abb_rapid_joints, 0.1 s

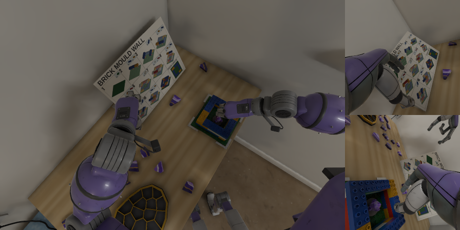R joints 124 63 -101 119 95 -35 -37, 500 -122 134, 40 7 -92, 13 98 13, 18, tips 15 23 125, 15 70 125, 7 43 74, -10 40 66. L joints 89 49 -27 120 54 -95 34, 540 210 279, 25 -4 -97, -95 17 -26, 74, tips 15 -2 124, 23 -91 125, 6 -91 125, -10 -40 66. Torso joints 410. Base. Camera 320 142 769, 34 -8 -94, -28 -96 -2
T_ROB_R: MoveAbsJ [124.4,63.3,-101.2,118.5,94.9,-34.8,-36.5], vmax, fine, tool0;
T_ROB_R: g_MoveTo 18.5;
T_ROB_R: Set_thumb [15.5,23.1,124.7];
T_ROB_R: Set_index [14.8,69.7,125.5];
T_ROB_R: Set_middle [6.5,43.4,74.1];
T_ROB_R: Set_ring [-10.1,40.3,65.9];
T_ROB_L: MoveAbsJ [88.7,48.7,-26.5,120.2,54.2,-94.6,34.3], vmax, fine, tool0;
T_ROB_L: g_MoveTo 73.8;
T_ROB_L: Set_thumb [15.3,-2.2,124.1];
T_ROB_L: Set_index [23.3,-91.0,125.3];
T_ROB_L: Set_middle [5.9,-90.9,125.2];
T_ROB_L: Set_ring [-10.1,-40.0,65.9];
Set_torso [409.8];
Set_base [0.0,0.0,0.0];

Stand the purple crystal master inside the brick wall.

T_ROB_R: MoveAbsJ [132.7,61.6,-99.0,119.0,99.4,-46.9,-21.2], vmax, fine, tool0;
T_ROB_R: g_MoveTo 17.2;
T_ROB_R: Set_thumb [15.3,23.6,124.8];
T_ROB_R: Set_index [14.8,70.1,125.4];
T_ROB_R: Set_middle [6.4,43.8,73.5];
T_ROB_R: Set_ring [-10.5,40.6,65.7];
T_ROB_L: MoveAbsJ [88.8,48.7,-26.6,120.2,54.3,-94.6,34.3], vmax, fine, tool0;
T_ROB_L: g_MoveTo 74.1;
T_ROB_L: Set_thumb [15.5,-2.3,124.1];
T_ROB_L: Set_index [23.2,-91.2,125.3];
T_ROB_L: Set_middle [5.9,-91.1,125.2];
T_ROB_L: Set_ring [-10.1,-40.2,65.4];
